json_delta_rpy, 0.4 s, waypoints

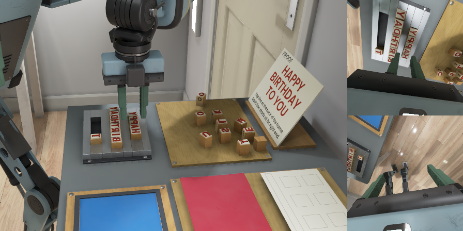R 387 -192 194, 0 0 -100, 0 -100 0, 110. L 471 92 64, 0 0 -100, 65 76 0, 28. Base. Camera 963 -470 493, -50 71 -51, 81 59 4

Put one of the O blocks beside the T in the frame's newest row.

{"right": {"position": {"x": 0.0, "y": -0.1, "z": 0.3}}, "left": {"position": {"x": 73.7, "y": 123.6, "z": -9.2}, "rotation": {"roll": -0.1, "pitch": 0.2, "yaw": 6.4}}, "base": {"forward": -0.1, "left": -0.1, "turn_left": 0.0}}
